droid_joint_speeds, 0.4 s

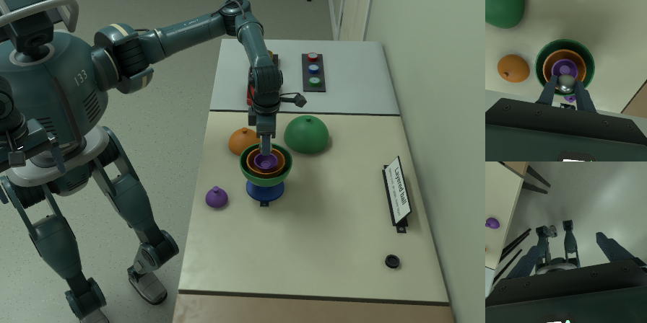R joints 135 46 -98 118 -50 97 -107, 315 -159 338, 0 0 -100, 0 -100 0, 110. L joints 119 72 -116 105 -82 89 -103, 421 382 170, 1 1 -100, 71 -70 0, 35. Torso joints 358. Base. Camera 1092 -273 1039, -54 46 -70, 66 75 -2

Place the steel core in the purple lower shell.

[0.00, 0.00, 0.00, 0.00, 0.00, 0.00, 0.00, 0.00, -0.12, 0.04, -0.04, 0.02, -0.08, -0.13, -0.02, 0.74, 0.000, -0.001, 0.000, 0.001]
